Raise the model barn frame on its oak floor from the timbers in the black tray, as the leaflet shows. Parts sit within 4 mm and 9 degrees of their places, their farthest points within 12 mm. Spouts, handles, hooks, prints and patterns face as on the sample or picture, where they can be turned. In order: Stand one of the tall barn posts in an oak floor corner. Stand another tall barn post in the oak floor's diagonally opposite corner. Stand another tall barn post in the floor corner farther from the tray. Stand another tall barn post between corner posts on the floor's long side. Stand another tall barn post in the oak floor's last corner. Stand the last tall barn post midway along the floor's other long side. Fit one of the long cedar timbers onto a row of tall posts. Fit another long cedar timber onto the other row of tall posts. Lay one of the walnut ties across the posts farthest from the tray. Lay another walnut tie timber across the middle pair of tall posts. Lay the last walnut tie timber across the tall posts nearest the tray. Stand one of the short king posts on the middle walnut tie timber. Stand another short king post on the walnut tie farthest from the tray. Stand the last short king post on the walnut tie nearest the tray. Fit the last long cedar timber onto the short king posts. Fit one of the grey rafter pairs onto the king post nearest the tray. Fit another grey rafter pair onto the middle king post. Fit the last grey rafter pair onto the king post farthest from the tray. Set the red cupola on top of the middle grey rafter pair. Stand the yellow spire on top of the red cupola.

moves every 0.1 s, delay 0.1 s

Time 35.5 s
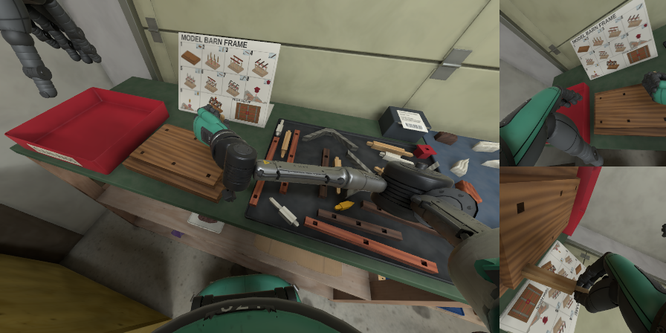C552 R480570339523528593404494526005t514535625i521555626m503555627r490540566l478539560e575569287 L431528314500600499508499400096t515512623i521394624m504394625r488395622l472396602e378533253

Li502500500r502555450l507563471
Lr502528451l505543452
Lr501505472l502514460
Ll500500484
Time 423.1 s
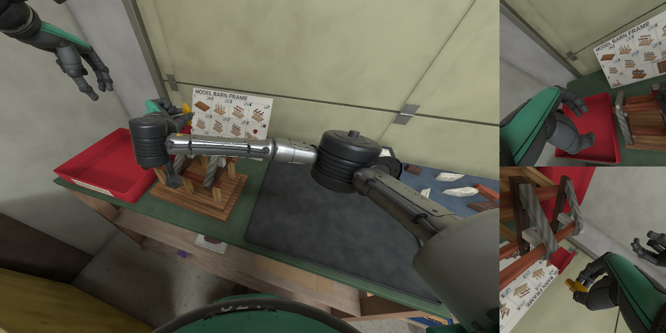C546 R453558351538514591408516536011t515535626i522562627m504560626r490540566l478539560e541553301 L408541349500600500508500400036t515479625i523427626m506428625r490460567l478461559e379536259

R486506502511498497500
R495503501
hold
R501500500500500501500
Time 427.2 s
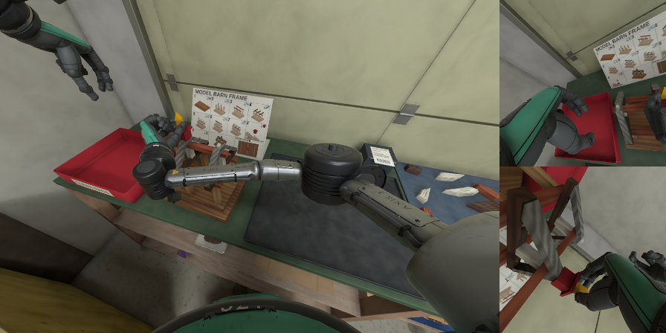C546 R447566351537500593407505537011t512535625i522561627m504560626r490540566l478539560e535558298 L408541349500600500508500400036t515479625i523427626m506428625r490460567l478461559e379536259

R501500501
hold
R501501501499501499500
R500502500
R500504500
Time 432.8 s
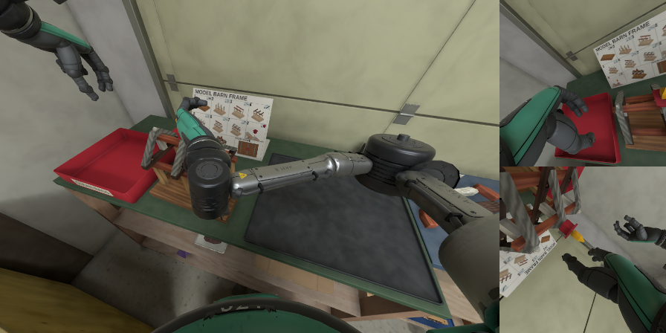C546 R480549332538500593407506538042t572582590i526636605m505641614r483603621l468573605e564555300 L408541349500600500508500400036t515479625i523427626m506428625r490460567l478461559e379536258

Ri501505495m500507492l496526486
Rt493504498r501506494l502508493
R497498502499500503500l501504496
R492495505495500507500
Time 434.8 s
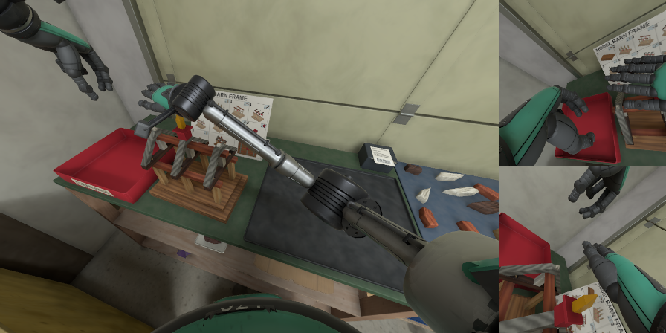C546 R441565357476587544433452557030t555604574i527644597m505653601r482645598l461621588e540572292 L408541349500600500508500400036t515479625i523427626m506428625r490460567l478461559e379536259

R490519509493500510500e501502499
R496510504496500505500
hold
hold
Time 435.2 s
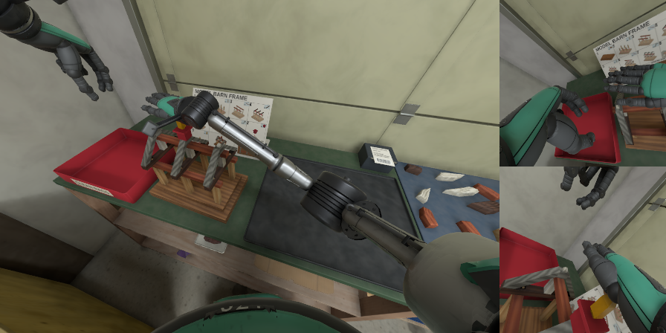C546 R437572359465587535439450562030t555604574i527644597m505653601r482645598l461621588e540573292 L408541349500600500508500400036t515479625i523427626m506428625r490460567l478461559e379536258

hold
R500501500
R500502500
R500503499
R500504499501499500500
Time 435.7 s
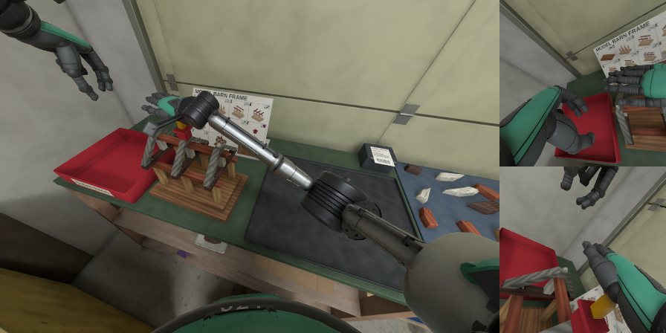C546 R437572359465587535439450562030t555604574i527644597m505653601r482645598l460621588e540573292 L408541349500600500508500400036t515479625i523427626m506428625r490460567l478461559e379536258

R500505499
R501505500l500499501
R501505500l500502497
R501505500501500500500
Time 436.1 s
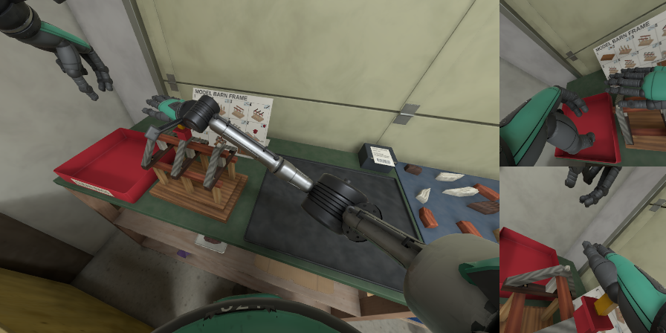C546 R437574359464586536439449561030t555604574i527644597m505653601r482645598l461621588e540574291 L408541349500600500508500400036t515479625i523427626m506428625r490460567l478461559e379536258

R500506499
R499505499
R499506500
R499507500
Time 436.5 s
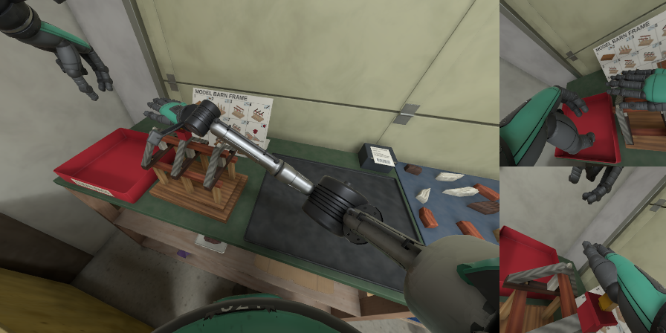C546 R437576359464586537439449560030t555604574i527644597m505653601r482645598l461621588e541575290 L408541349500600500508500400036t515479625i523427626m506428625r490460567l478461559e379536259

R500508500
R500508501
R500508501
R500510501
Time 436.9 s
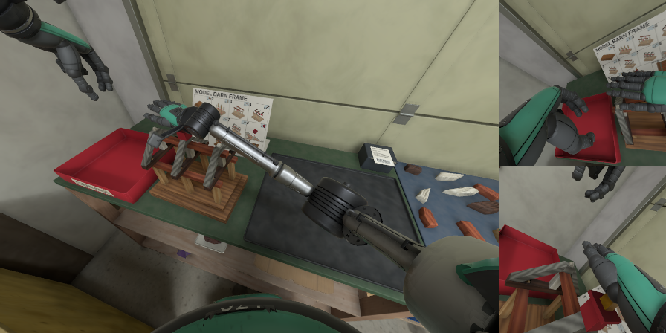C546 R437577359465586537438449560030t555604574i527644597m505653601r482645598l461621588e541575290 L408541349500600500508500400036t515479625i523427626m506428625r490460567l478461559e379536259

R500512501
R500514501
R500515502
R500516502
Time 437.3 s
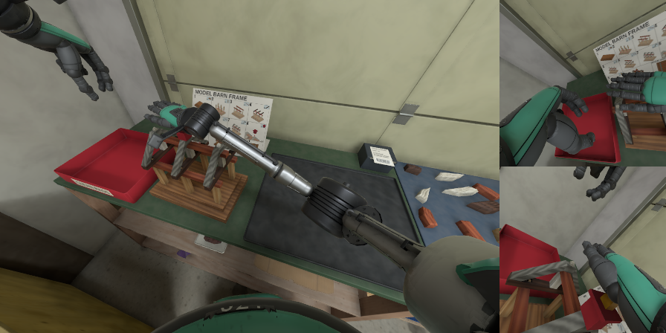C546 R437578359465586537438449560030t555604574i527644597m505653601r482645598l461621588e540575291 L408541349500600500508500400036t515479625i523427626m506428625r490460567l478461559e379536259

R499501502500500500500
R500501502500500501500
R499501503
hold
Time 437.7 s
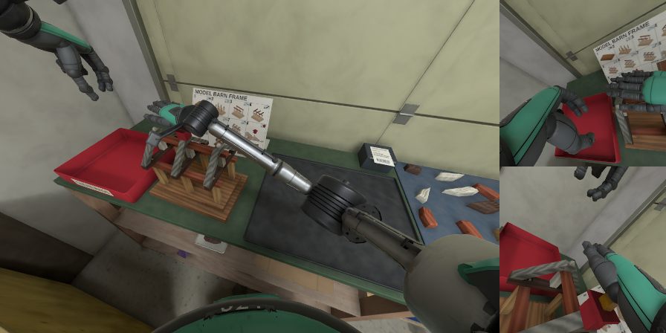C546 R437578359466587536437451560030t555604574i527644597m505653601r482645598l461621588e540575291 L408541349500600500508500400036t515479625i523427626m506428625r490460567l478461559e379536259

Rl500499501
Rl499502497
hold
R502498499
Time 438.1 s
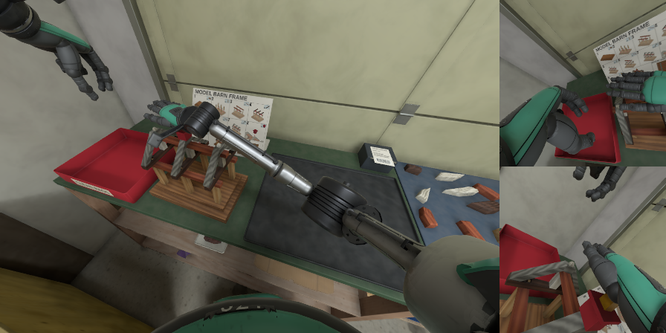C546 R437577359465586536438450560030t555604574i527644597m505653601r482645598l461620589e540575291 L408541349500600500508500400036t515479625i523427626m506428625r490460567l478461559e379536259

R504493497
R504485497
R501478498500500501500
R494477504e495484509
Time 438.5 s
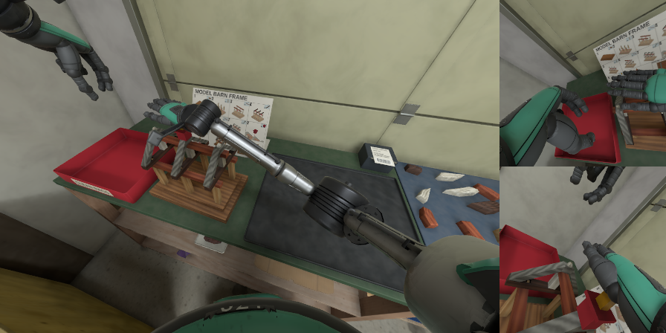C546 R438575358465586536438450560030t555604574i527644597m505653601r482645598l460621588e541575290 L408541349500600500508500400036t515479625i523427626m506428625r490460567l478461559e379536258

R488481510e492476513
R496480507e499479512
R510477498
R527477486
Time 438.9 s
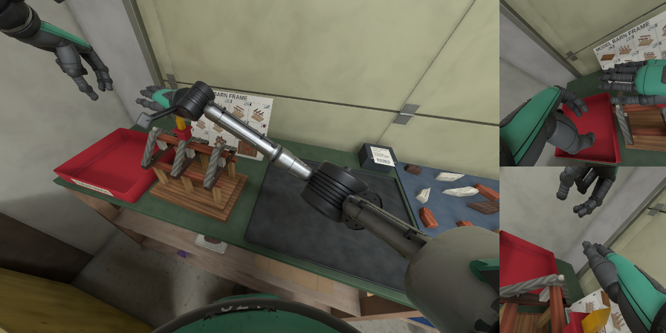C546 R436566361465586536438449560030t555604574i527644597m505653601r482645598l460621588e540567295 L408541349500600500508500400036t515479625i523427626m506428625r490460567l478461559e379536258

R539479478
R546481473e543504500
R547483472e545502499
R547487472e543503495
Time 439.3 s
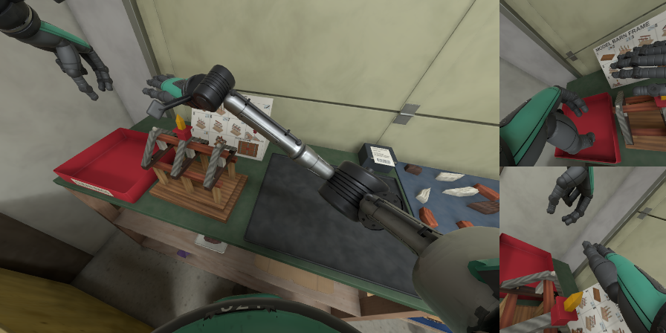C546 R449557353464586537438449560030t555604574i527644597m505653601r482645598l460621588e552569295 L408541349500600500508500400036t515479625i523427626m506428625r490460567l478461559e379536259

R546491472e541506491
R547496472
R547504471l500499501
R539511476l500502497
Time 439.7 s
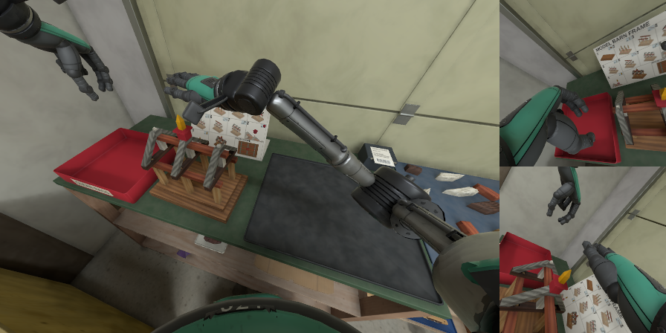C546 R468553341464586537438449560030t555604574i527644597m505653601r482645598l460621588e570571292 L408541349500600500508500400036t515479625i523427626m506428625r490460567l478461559e379536258

R527514483
R514511491
hold
R500501500
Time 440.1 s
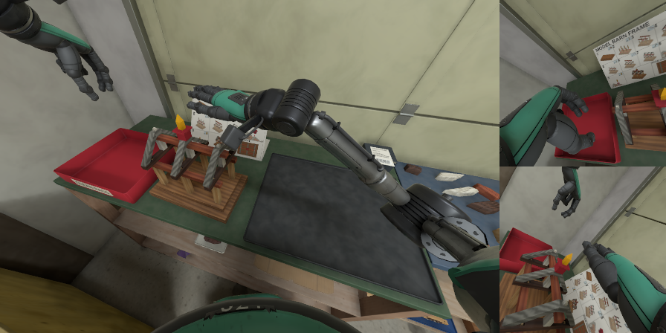C546 R480558334464586537438449560030t555604574i527644597m505653601r482645598l461620588e581575285 L408541349500600500508500400036t515479625i523427626m506428625r490460567l478461559e379536259

hold
hold
hold
hold
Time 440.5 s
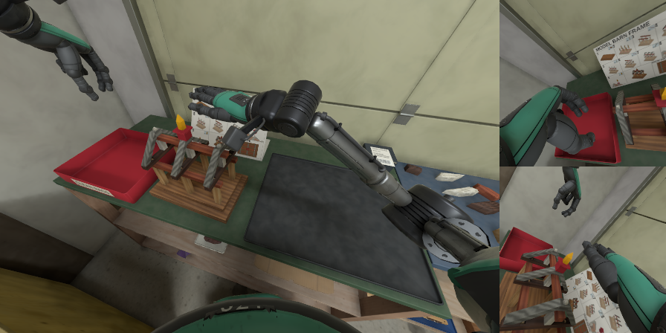C546 R480558334464586536438449560030t555604574i527644597m505653601r482645598l461621588e582575284 L408541349500600500508500400036t515479625i523427626m506428625r490460567l478461559e379536258

hold
hold
hold
hold
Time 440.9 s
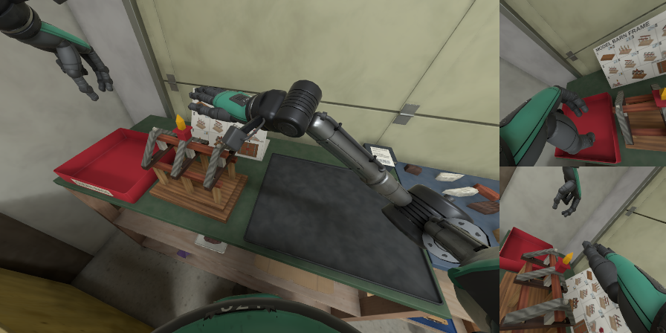C546 R480558334465586536438449560030t555604574i527644597m505653601r482645598l461621588e582575284 L408541349500600500508500400036t515479625i523427626m506428625r490460567l478461559e379536258

hold
hold
hold
hold
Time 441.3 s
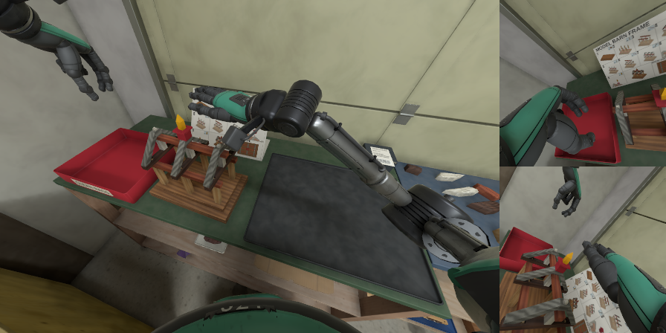C546 R480558334465586536438449560030t555604574i527644597m505653601r482645598l461621588e582575284 L408541349500600500508500400036t515479625i523427626m506428625r490460567l478461559e379536258

hold
hold
Rl500499501
Rl499502497
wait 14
Rl500499501
done
